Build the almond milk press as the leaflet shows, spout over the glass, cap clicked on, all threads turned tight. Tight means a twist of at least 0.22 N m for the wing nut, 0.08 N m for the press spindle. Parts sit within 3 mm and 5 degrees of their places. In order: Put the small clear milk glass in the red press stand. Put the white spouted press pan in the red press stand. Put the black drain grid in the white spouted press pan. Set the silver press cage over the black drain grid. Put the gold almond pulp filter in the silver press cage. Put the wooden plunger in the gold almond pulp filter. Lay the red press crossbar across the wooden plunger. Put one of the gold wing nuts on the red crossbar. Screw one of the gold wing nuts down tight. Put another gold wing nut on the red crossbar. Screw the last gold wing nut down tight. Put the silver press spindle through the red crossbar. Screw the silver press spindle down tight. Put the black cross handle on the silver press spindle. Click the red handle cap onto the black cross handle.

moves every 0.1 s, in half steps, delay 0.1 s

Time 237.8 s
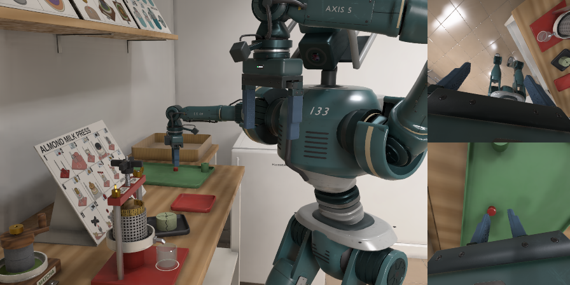C512 R462614665500600500527500404036e532555638 L526535432500600501447500585110e596491408

hold
R499500502
hold
hold
R500510500
R500522500502500501500
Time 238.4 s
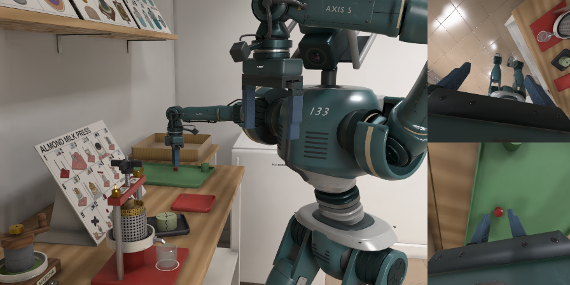C512 R462615668500600500529500404036e530555638 L526534432500600501447500585110e596492408

R499528502
R499526502
R500514500
hold
hold
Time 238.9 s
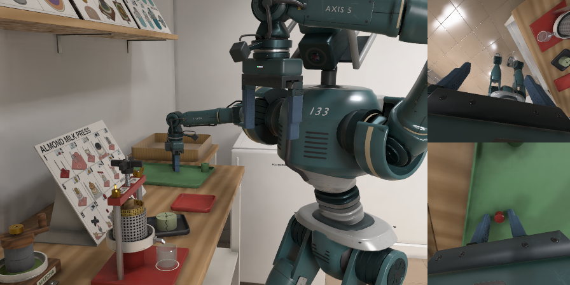C512 R462621668500600500529500404036e530556638 L526534432500600501447500585110e596492408

R500500500500500500474
hold
hold
hold
hold
hold
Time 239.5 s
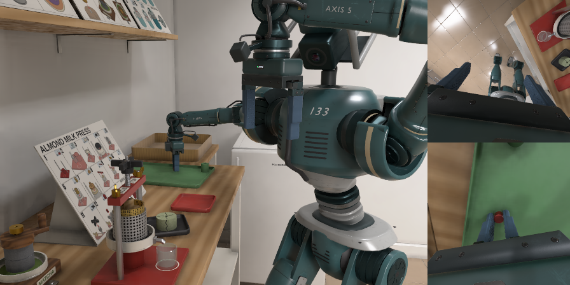C512 R462621668500600500529500404019e530556638 L526534432500600501447500585110e596492408

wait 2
R501484498
R501466493
R500450476500498500500e510492504
R499440452498496499500e520496501
R499448425500494497500e520498501
